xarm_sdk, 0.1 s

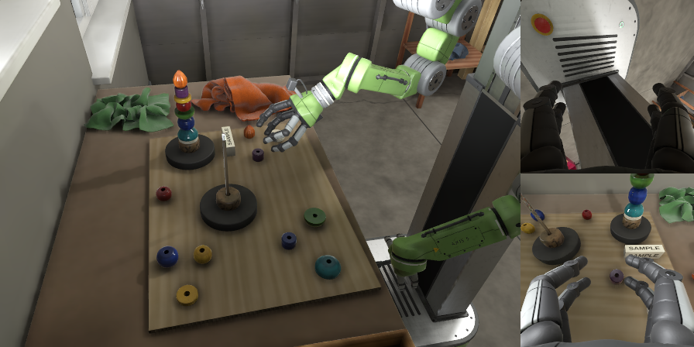R 465 -99 901, 81 5 -58, 6 -100 -1, 54, tips 18 -36 146, 18 34 146, -18 35 146, -18 -35 146. L 88 67 508, -33 -46 -82, 4 -88 48, 126, tips 18 74 147, 18 -74 147, -18 -74 147, -18 74 147. Base. Camera 624 698 1489, -13 -74 -66, -99 17 0
right.set_servo_cartesian([464.9, -98.5, 900.6, -179.3, -54.3, 2.9])
right.set_gripper_position(363)
right.move_thumb(18.4, -35.6, 146.1)
right.move_index(18.4, 34.3, 146.0)
right.move_middle(-18.4, 34.7, 146.1)
right.move_ring(-18.4, -34.6, 146.2)
left.set_servo_cartesian([87.6, 66.7, 507.9, 150.0, 17.7, -7.7])
left.set_gripper_position(850)
left.move_thumb(18.4, 74.0, 146.6)
left.move_index(18.4, -74.1, 146.5)
left.move_middle(-18.4, -74.1, 146.5)
left.move_ring(-18.4, 74.1, 146.5)
base.move(0.0, 0.0, 0.0)

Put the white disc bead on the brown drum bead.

right.set_servo_cartesian([441.9, -144.3, 898.2, -179.6, -53.8, -5.4])
right.set_gripper_position(404)
right.move_thumb(18.4, -38.3, 146.3)
right.move_index(18.4, 37.7, 146.2)
right.move_middle(-18.4, 38.0, 146.3)
right.move_ring(-18.4, -38.0, 146.3)
left.set_servo_cartesian([87.9, 66.8, 507.6, 150.0, 17.8, -7.7])
